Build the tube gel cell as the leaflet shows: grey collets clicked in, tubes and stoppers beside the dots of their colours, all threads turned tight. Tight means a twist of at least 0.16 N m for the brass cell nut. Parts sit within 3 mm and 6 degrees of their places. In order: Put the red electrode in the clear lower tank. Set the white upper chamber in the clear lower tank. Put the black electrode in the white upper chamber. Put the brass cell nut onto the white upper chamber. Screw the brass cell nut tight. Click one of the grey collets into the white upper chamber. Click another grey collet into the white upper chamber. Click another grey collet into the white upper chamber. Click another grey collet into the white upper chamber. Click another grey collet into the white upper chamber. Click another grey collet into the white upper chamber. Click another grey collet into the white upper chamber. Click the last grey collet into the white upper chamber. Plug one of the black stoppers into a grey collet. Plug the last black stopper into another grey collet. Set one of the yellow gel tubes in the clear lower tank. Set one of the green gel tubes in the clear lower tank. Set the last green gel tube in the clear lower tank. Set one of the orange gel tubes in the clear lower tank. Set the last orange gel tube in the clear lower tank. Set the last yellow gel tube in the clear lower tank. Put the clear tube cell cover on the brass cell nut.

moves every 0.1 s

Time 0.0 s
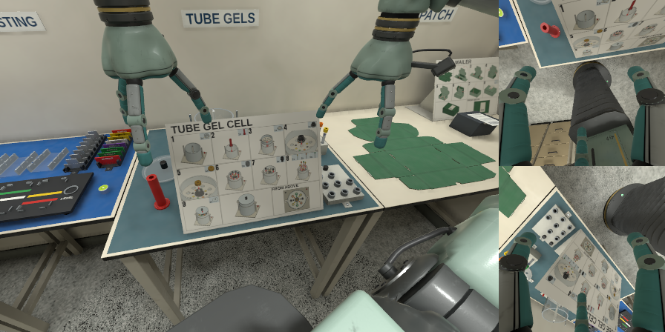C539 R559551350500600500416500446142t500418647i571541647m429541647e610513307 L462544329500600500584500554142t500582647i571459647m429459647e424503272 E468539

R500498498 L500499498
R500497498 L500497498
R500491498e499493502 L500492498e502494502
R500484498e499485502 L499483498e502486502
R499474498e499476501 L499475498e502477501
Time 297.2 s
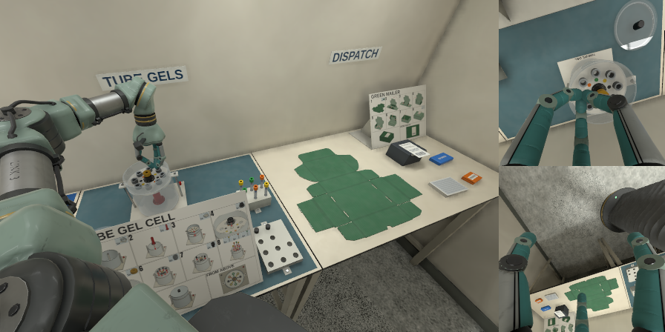C540 R635552227499600500416500554142t500418647i571541647m429541647e618514161 L417615387493599486419486443000t500508646i508497646m495495646e395551329 E533540

Lm504502498
hold
L505500499500501500500t500499499i499501499m502501498
L510501497500503500500t500505500i504499500m496498500
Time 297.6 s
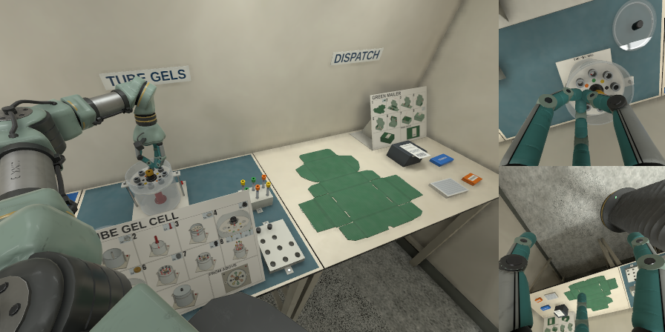C540 R636551227500600500416500554142t500418647i571541647m429541647e620514162 L418615388493599486419486443000t500508646i508497646m495495646e398551331 E533540

L520505493500507499500t500511500i509496500m490494500
L531510488501512498500t500512500i510494501m488494501
L543515485501516497500i507495501
L552519483501519496500t500503500m495498501
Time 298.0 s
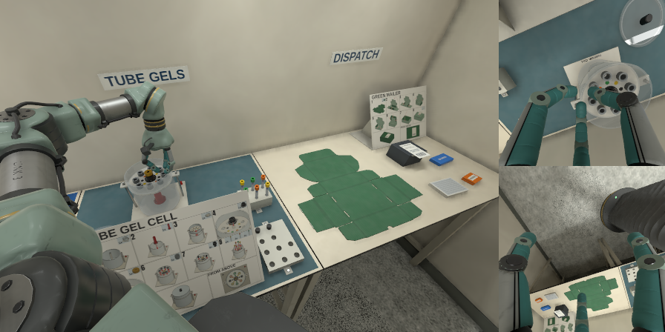C540 R636552227500600500416500554142t500418647i571541647m429541647e619514162 L425618385493599487414487451020t500519646i517493646m486490646e397552331 E533540

L559521482501521496500
L561522482501522496500i500499500
L562521481501523496500i499499500
L561521481501522496500t500499500i499499500m500501499
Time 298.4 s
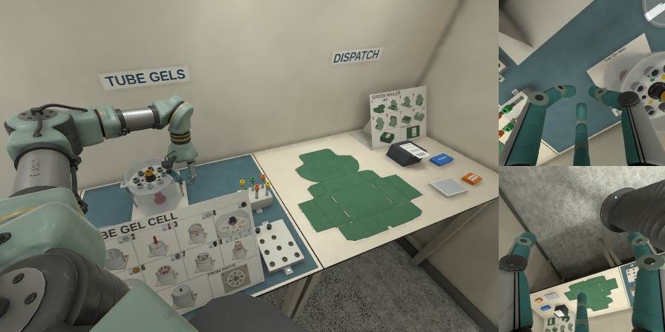C540 R636552227500600500416500554142t500418647i571541647m429541647e619514162 L447626379494599490403492477025t500521646i518491646m483489647e403554335 E533540

L560521481502523496500e528505520
L560521481502522496500m500501500e533505520
L560521481502522496500
L560522481501522497500
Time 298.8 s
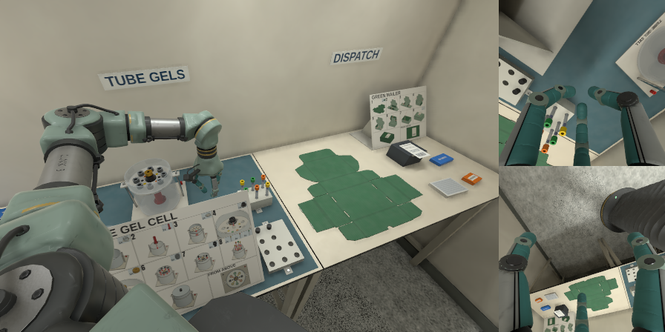C540 R636552227500600500416500554142t500418647i571541647m429541647e619514162 L468634373496600493400496504024t500520646i518490646m483490647e413556342 E533540

L560522481502523497500
L560522482502523497500
L560522482502523497500
L559522481502522497500
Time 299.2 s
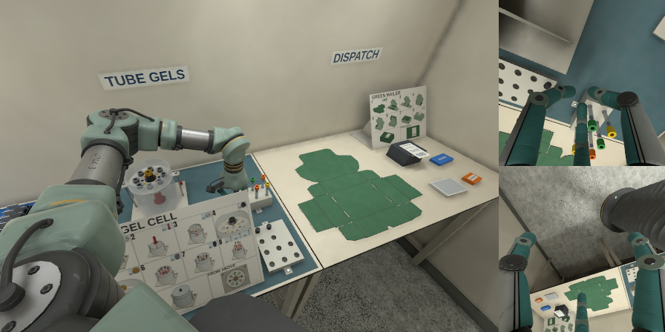C540 R636552227500600500416500554142t500418647i571541647m429541647e619514162 L489642367497600496405499530023t500520646i518490646m483490647e427561348 E533540

L558523482502522497500
L557524482502521498500
L551524484502519498500e552514507
L543523487502516498500e546513504
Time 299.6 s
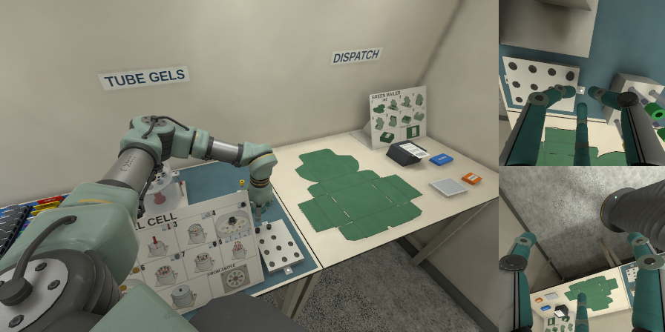C540 R636552227500600500416500554142t500418647i571541647m429541647e619514162 L509650362499600499415500553023t500520646i517490646m483490647e445566352 E533540

L530521490502512499500e533513501
L518517493501507499500
L508511497
L502505498500501499500
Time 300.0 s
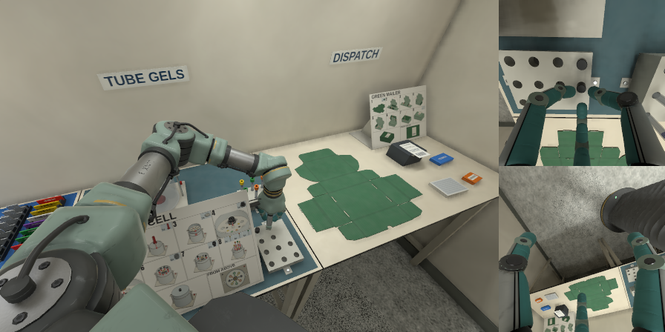C540 R636551227500600500416500554142t500418647i571541647m429541647e618514162 L517656359499600500422500562023t500520646i517490646m483490647e453570352 E533540

hold
hold
L499499500
hold
L499501500
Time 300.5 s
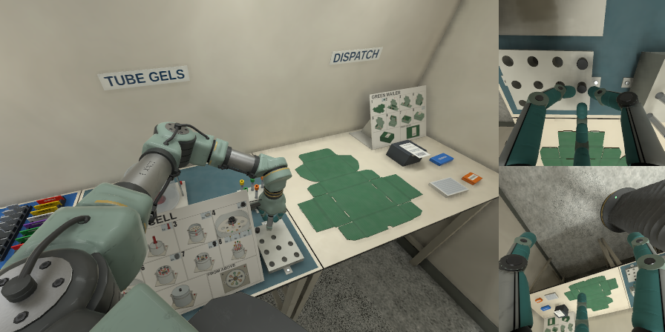C540 R636551227500600500416500554142t500418647i571541647m429541647e618514162 L518657359500600500422500562023t500520646i517490646m483490647e453570352 E533540

L498504499
L498509499
L498514499
L498515499
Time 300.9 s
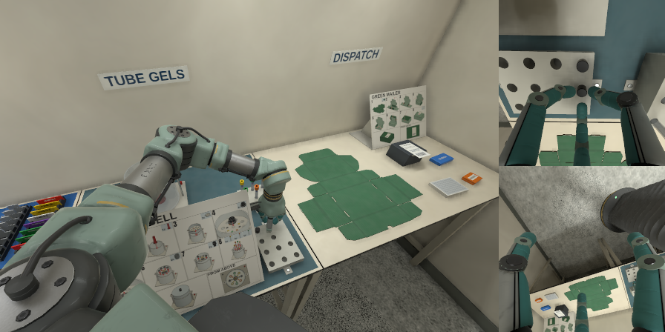C540 R636551227500600500416500554142t500418647i571541647m429541647e618514162 L518661359500600500422500562023t500520646i517490646m483490647e454572351 E533540

L498513499
L498508500
hold
hold
L498500499t500497500i497501500m503502500
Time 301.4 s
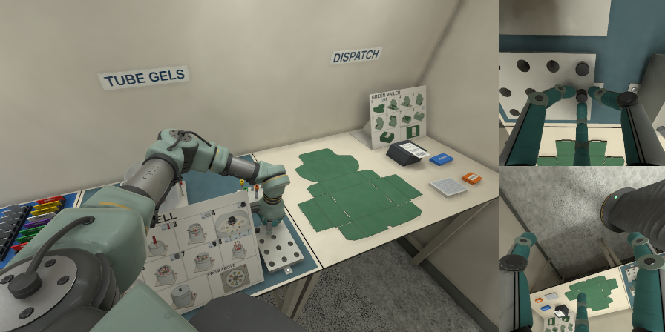C540 R636551227500600500416500554142t500418647i571541647m429541647e618514162 L518664359500600500422500562023t500520646i517490646m483490646e454575351 E533540

Lt500496500i496502500m504502500
Lt500496500m504502500
Lt500496500i496502500m504502500
Lt500501500i500499500m504502500
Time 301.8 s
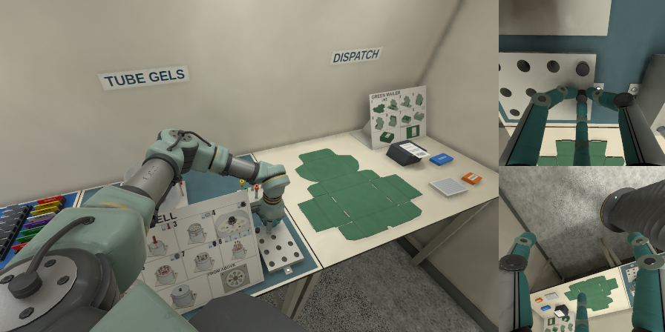C540 R636552227500600500416500554142t500418647i571541647m429541647e618514162 L518664359500600500422500562016t500516647i514492647m487492647e454575351 E533540

Lt500499499i498501499m502501499
Lt500496498i494503497m505503497
Lt500492497i490506495m508505495
L498499499t500491496i489506494m510506494
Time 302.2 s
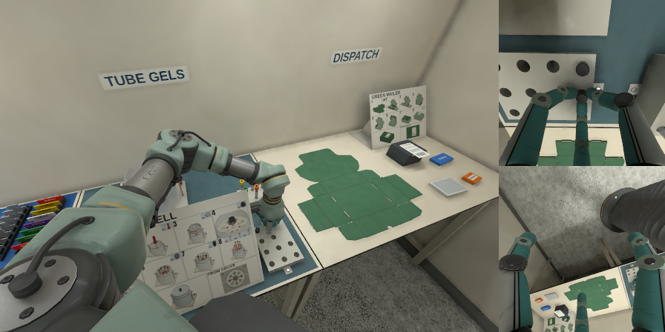C540 R636552227500600500416500554142t500418647i571541647m429541647e618514162 L517664359500600500422500562014t500515646i514492646m488493646e454575351 E533540

L498493499i490506495
L498486500
L494477501
L488472503500499500500m509505495
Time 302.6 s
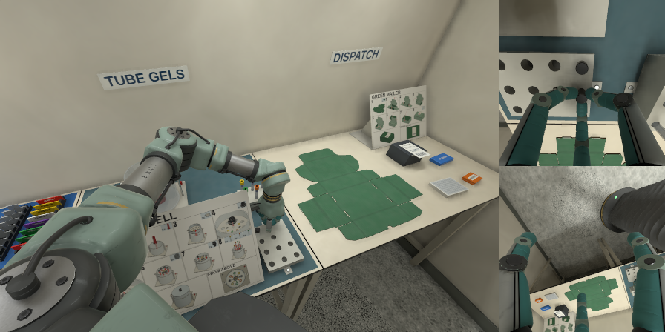C540 R636551227500600500416500554142t500418647i571541647m429541647e618514162 L517661359500600500422500562013t500515646i513492646m488493646e453573351 E533540

L472468506500497500500
L457467510500495500500
L445468513500493500500
R497498499 L439470514500493500500
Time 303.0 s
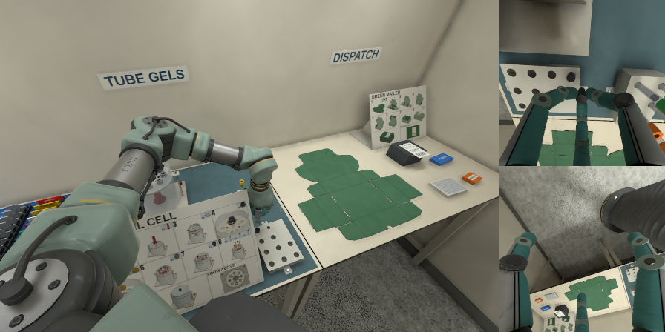C540 R636552227499600500416500554142t500418647i571541647m429541647e618514162 L507651362500600500420500559013t500515646i513492646m488493646e440565351 E533540

L437472514500492500500e447480488
L437473514500492500500e448479485
L438474514499492500500e450482482
L438474515499493500500
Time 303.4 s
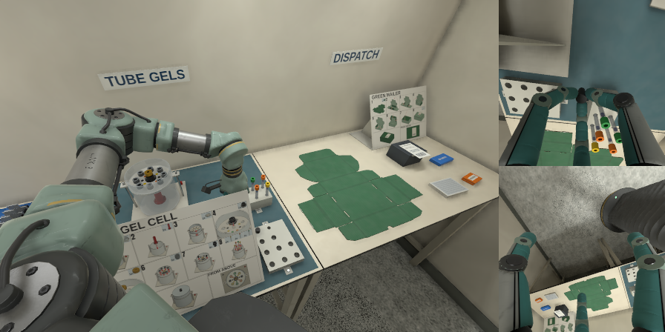C540 R636552227500600500416500554142t500418647i571541647m429541647e619514162 L484641367500600501414500551013t500515646i513492646m488493646e421559346 E533540

L437474514499493501500
L437474515500492501500
L437474514500492501500
L437474514500492500500
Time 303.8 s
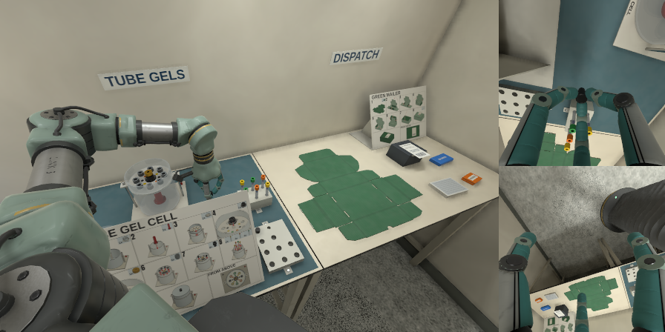C540 R636552227500600500416500554142t500418647i571541647m429541647e619514162 L463632372500600500410500543013t500515646i513492646m488493646e405555337 E533540

L438474514500492500500
L438474514500492500500
L438474515500492501500
L438474515500492501500
